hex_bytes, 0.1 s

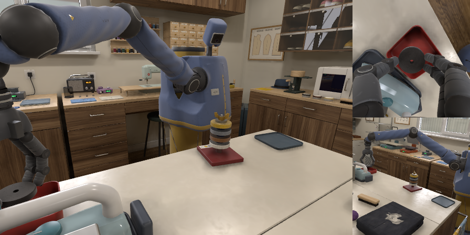R -343 272 371, -1 100 0, 23 0 97, 62, tips 0 -43 176, 15 42 178, -15 42 178. Base. Camera 1242, 0 29 96, 100 -1 0

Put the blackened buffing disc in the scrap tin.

7FF805896800800800B02800800800800800800800800800800800800
